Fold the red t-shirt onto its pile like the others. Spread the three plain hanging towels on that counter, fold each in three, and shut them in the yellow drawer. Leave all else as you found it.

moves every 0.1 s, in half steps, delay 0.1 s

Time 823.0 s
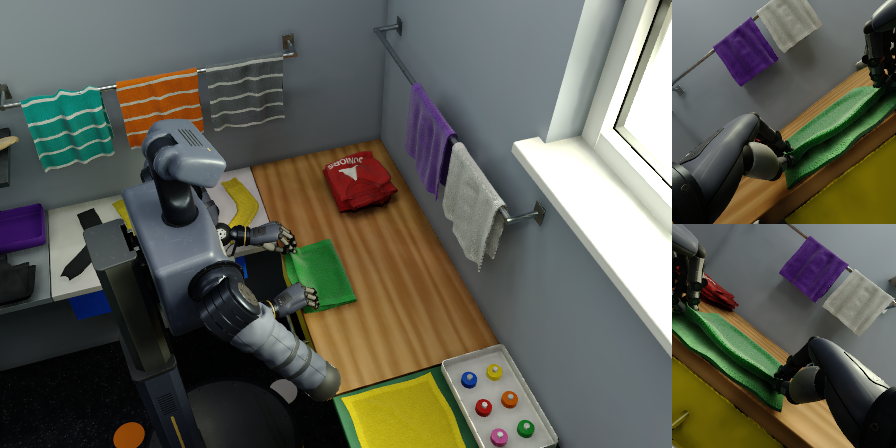C546 R477890547556575536563434540000t516537625i521551626m506550626r487547622l472549610e487856460 L461890594567574506426567493000t516462624i522447627m505450625r487453622l473452609e369820635

R500500500
hold
hold
R494500498 L496500499t504461479i496526487l500499500
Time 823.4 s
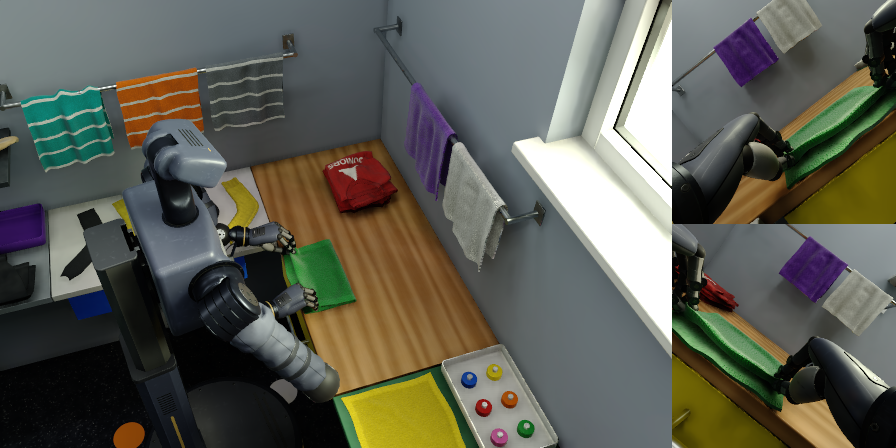C546 R477891547556575536563433540000t516537625i521551626m506550626r487547622l472549610e487856459 L461890594567574506426567493000t516462624i522447627m505450625r487453622l473452609e369820635

R491500496t503529486i498487494m499495496r500507501l499506501e485508490 L492500497t502473487i498517493m500503497r499494500l499494501
R488498497t500504497i500506500m498512500r499516501l498515501e479512485 L489498495t499498497i499497498m499488499r499484501l497482501
R486496495501500498500t499485500i501519500m499520500r499523500l499521500e482510488 L486496495t497516500i497484500m499483500r500477500l500477500
R487494494t500482500i502519500m500517499r500519500l501518499e487508494 L485496497t497520501i494481499m500486500r500482500
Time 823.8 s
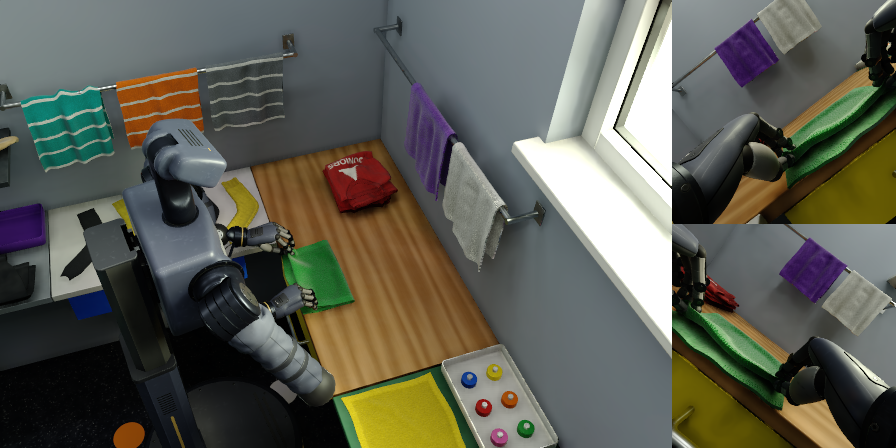C546 R475890546556575536563433540004t515538624i520556626m504557626r487558623l471559611e484857458 L459890594567574506426567493002t516461623i525443626m504443624r487442623l471439610e368820635

R487492494500500500500t500483501i501516499m500513499r501511499 L487494498t499519501i497484498m500487500r501489499
R485488494498500503500t500493500i500506499m500505500l501505499 L486490495499500504500t500507500i499494499m500493500l501496499
R483484493495500507500t500499500e487506487 L485484494499500509500t500501500i500499500
R487478491493500510500e481508478 L486478495498500511500
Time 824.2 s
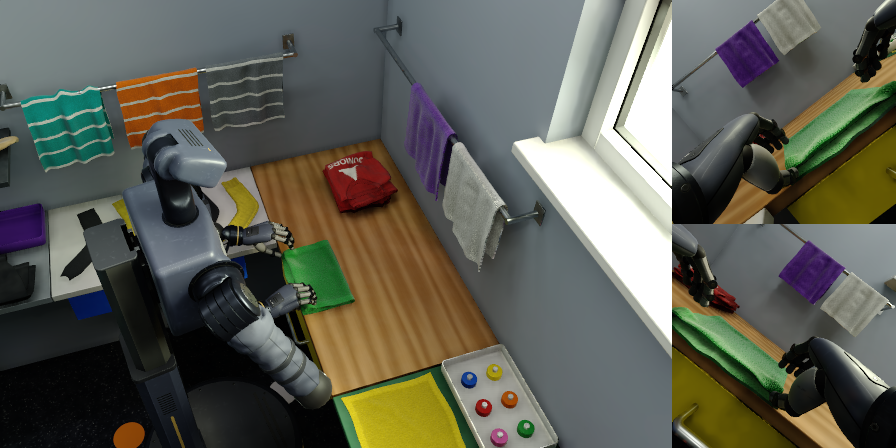C546 R472888545555576535564435541038t515520624i521573625m504573625r487573622l472574609e482859457 L456888593565576506424565493038t515480624i521426625m504428625r487427622l473426609e366818636

R494474491493500510500i500499500e491504482 L489472498499500512500i500501500
R505470489490500518500e507494486 L504470501499496519500t500499500
R516468484486500524500e517488485 L518468502496492527500
R525468478484500523500e524484483 L528468502495492528500
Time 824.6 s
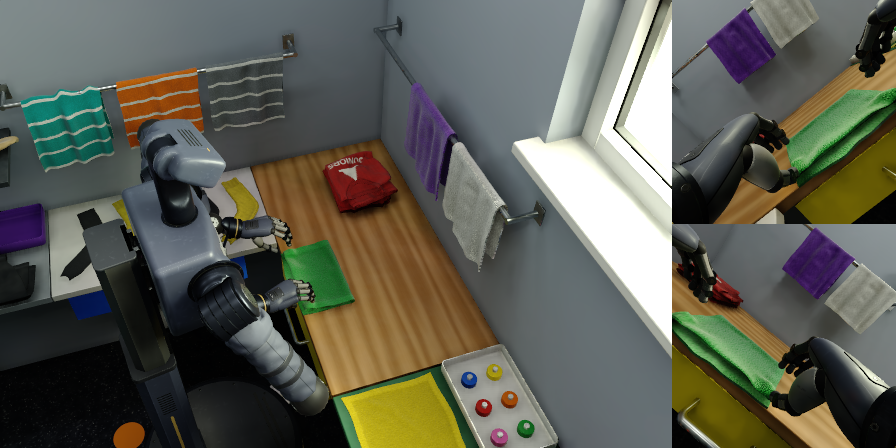C546 R471882542546584529571446545036t515521624i521572625m504573626r487573622l472575609e481859453 L455883593555584507417555490037t515479624i521427625m504427625r488427622l473425609e364811637

R530468474485500521500e526480479 L532468503495492528500
R526472476489500519500e524480480 L532470503496492524500
R515484486493500510500 L529474500496494519500
L517486500
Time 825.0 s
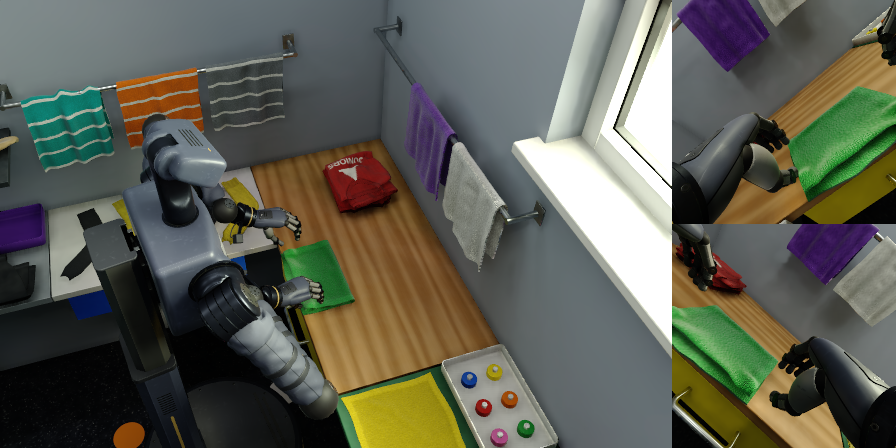C546 R476876537532592521578462550036t515521624i521572625m504572626r487573622l472575609e486855448 L461876593537593506409538483036t515479624i521427625m504427625r488427622l473425609e368809639

L504496501499500504500
hold
R500500500
L503500499t500505500i500495500m500495500r500495500l500495500
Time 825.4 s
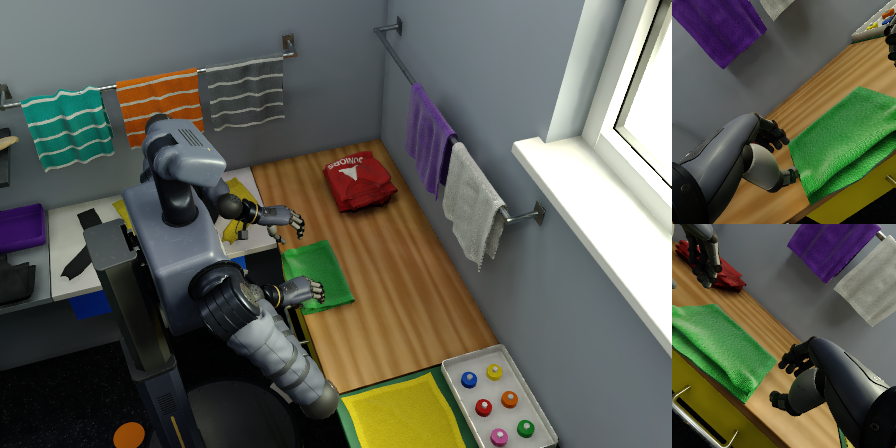C546 R476876537532593520578462550036t515521624i521572625m504572626r487573622l472575609e487855448 L462875593534594506408534483036t515479624i521427625m504427625r488427622l473425609e370809640

R509496497 L513502499499496504500t500512500i500488500m500488500r500488500l500489500
R515492496502500497500 L527504496498494511500
R522490493 L537508496497492515500r500494500
R527488492502500497500 L542510495495492518500l500498500
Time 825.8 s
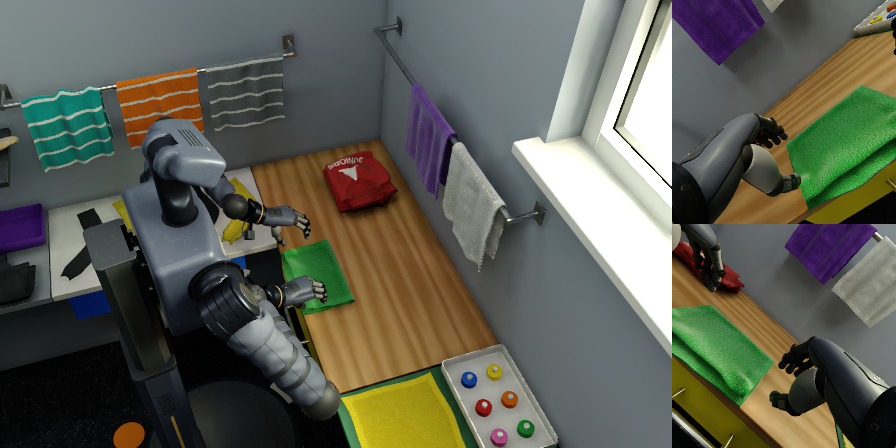C546 R478875536533592521577461550036t515521624i521572625m504572626r487573622l472575609e488854447 L466876593528596506406529480058t515489624i521416625m504416625r488416622l473415609e373811640

R530486491503500495500 L542514495495490521500
R532486493503500495500 L538518494494488523500
R533484491505500496500 L529520493495490521500
R533484491505500493500e519476479 L521522495496492519500
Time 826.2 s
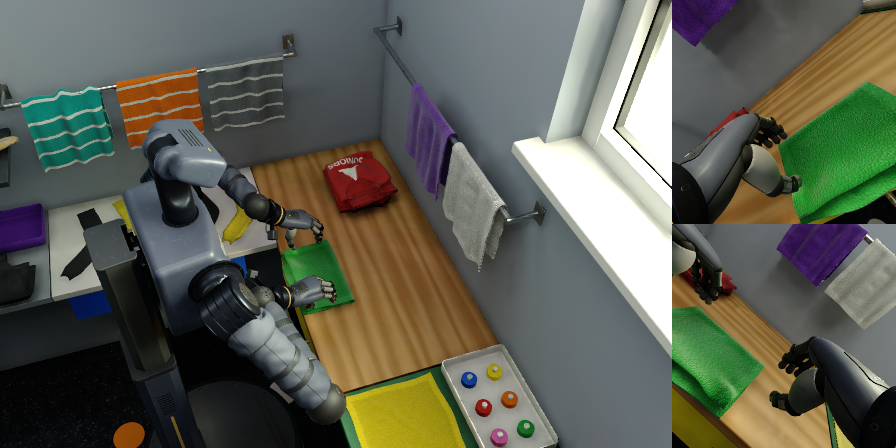C546 R485872534536590523576457549036t515521624i521572625m504572626r487573622l472575609e491850443 L474880592512599503405512471060t515491624i521416625m504416625r488415622l473413609e387818639

R533484491505500493500e520476482 L512528496497494515500
R533484491503500495500 L508532496497498508500
R530486491503500495500 L502534497498500503500
R524488493 L502532497501500503500
